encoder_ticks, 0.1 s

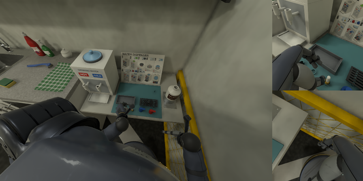R joints -14 14 -27 129 -2 -96 104, 326 -104 121, 6 58 -81, 36 -77 -53, 96, tips 15 -12 123, 21 106 124, 4 106 125, -13 107 122, -28 104 102. L joints -32 12 -20 128 -46 -69 119, 353 230 132, 59 -16 -79, -26 -97 0, 27, tips 15 -26 125, 23 -68 125, 6 -67 125, -10 -40 66, -21 -39 59. Torso joints 782. Base. Head 28 54. Camera 114 35 764, 52 28 -81, 47 -88 0
1884,2205,1744,3513,2026,953,3235,96,15,-12,123,21,106,124,4,106,125,-13,107,122,-28,104,102,1685,2186,1816,3499,1519,1259,3402,27,15,-26,125,23,-68,125,6,-67,125,-10,-40,66,-21,-39,59,782,0,0,2048,2367,2664

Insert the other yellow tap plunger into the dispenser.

1884,2205,1743,3512,2025,952,3235,96,15,-12,123,21,106,124,4,106,125,-13,107,122,-28,104,102,1715,2205,1784,3452,1515,1261,3443,27,14,-26,125,24,-68,125,6,-67,125,-10,-41,65,-21,-39,59,782,0,0,2048,2366,2663
